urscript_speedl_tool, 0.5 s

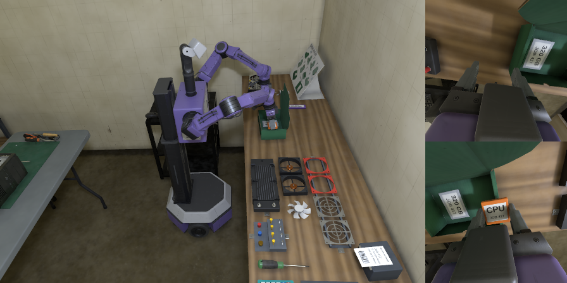R 276 1052 1462, 17 99 -1, -3 -1 -100, 54. L 271 1046 1746, 6 100 -1, -5 -1 -100, 75. Base. Camera 1964, -5 62 78, 100 8 0

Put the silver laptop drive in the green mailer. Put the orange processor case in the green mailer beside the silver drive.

speedl(in_tool([0.007, -0.064, 0.006, 0.00, 0.00, 0.00]), a=5) # right
rq_move(124) # right
speedl(in_tool([0.188, -0.121, 0.012, 0.00, 0.10, 0.05]), a=5) # left
rq_move(76) # left
set_base([0.000, 0.000, 0.000])
